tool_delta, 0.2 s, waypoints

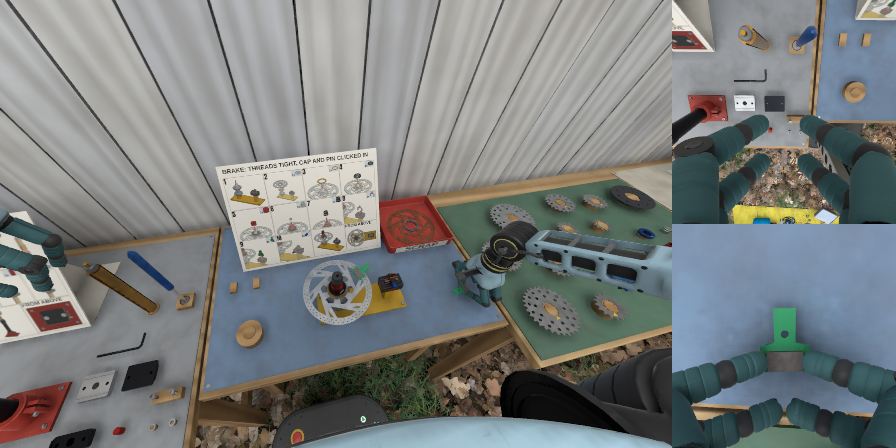R 368 614 296, 0 100 0, -30 0 95, 22, tips 19 -18 109, 19 20 110, -19 9 105, -19 -9 105. L -410 284 158, 0 100 0, 98 0 21, 24, tips 19 20 131, 19 -20 131, -19 -20 131, -19 20 131. Base. Camera 1383, 0 76 66, 100 0 0

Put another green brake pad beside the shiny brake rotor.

R500500490500500500485t500508496i500487493m500500500r500500500 L500500500500500500501t500500500i500500500m500500500r500500500 B500500500
